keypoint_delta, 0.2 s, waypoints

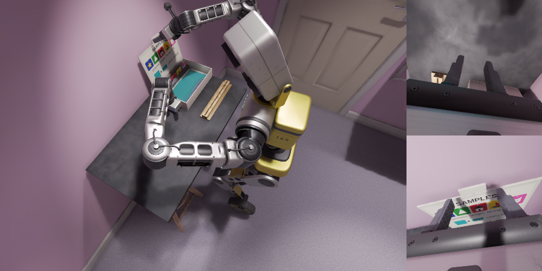R -233 630 921, -70 58 41, 51 1 86, 80. L -180 801 558, 0 100 0, -87 0 49, 38. Base. Camera 933, -3 87 49, 100 4 0

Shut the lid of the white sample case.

R499499501498500498496498499 L500500500 B500500500
